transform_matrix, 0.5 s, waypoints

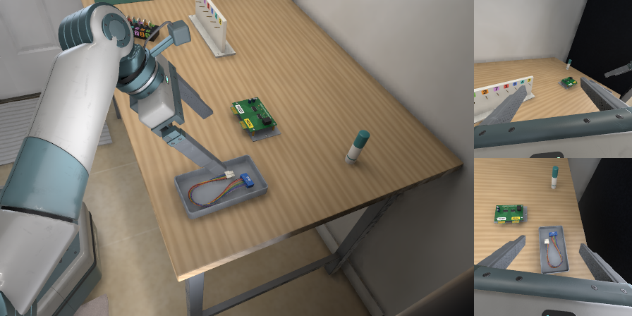R 628 -328 157, 59 -8 -81, -13 -99 0, 128. L 631 197 206, 70 -67 -25, -56 -73 38, 128. Camera 489 -735 621, 28 58 -77, 94 -33 9
right matrix: 0.800 -0.131 0.586 0.628 -0.107 -0.991 -0.075 -0.328 0.590 -0.003 -0.807 0.157; gripper: 0.128
left matrix: 0.441 -0.565 0.698 0.631 0.127 -0.730 -0.671 0.197 0.889 0.384 -0.250 0.206; gripper: 0.128

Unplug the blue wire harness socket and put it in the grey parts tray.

right matrix: 0.802 -0.132 0.582 0.622 -0.104 -0.991 -0.081 -0.327 0.588 0.005 -0.809 0.166
left matrix: 0.440 -0.565 0.698 0.632 0.126 -0.731 -0.671 0.197 0.889 0.384 -0.250 0.206
